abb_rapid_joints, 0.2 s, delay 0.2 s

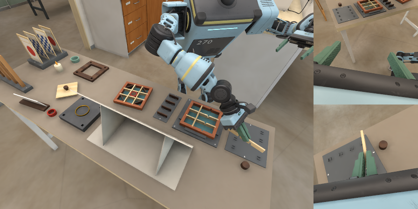R joints 134 28 -118 80 -96 24 26, 728 -108 86, 61 43 -66, 58 -82 1, 5. L joints 9 66 46 134 -60 70 -44, 369 297 199, 36 -78 -52, -93 -32 -17, 110. Torso joints 337. Base. Camera 970 -506 623, -65 12 -75, 17 98 1
T_ROB_R: MoveAbsJ [133.9,28.5,-117.9,79.8,-95.7,24.2,26.3], vmax, fine, tool0;
T_ROB_R: g_MoveTo 5.1;
T_ROB_L: MoveAbsJ [9.2,65.6,45.9,134.5,-60.3,70.3,-43.7], vmax, fine, tool0;
T_ROB_L: g_MoveTo 110.0;
Set_torso [337.0];
Set_base [0.0,0.0,0.0];

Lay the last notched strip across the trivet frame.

T_ROB_R: MoveAbsJ [135.9,31.4,-117.7,92.7,-125.6,37.5,67.0], vmax, fine, tool0;
T_ROB_R: g_MoveTo 0.1;
T_ROB_L: MoveAbsJ [9.3,65.7,46.0,134.4,-60.2,70.4,-43.6], vmax, fine, tool0;
Set_torso [335.5];
Set_base [-0.2,-0.1,0.0];
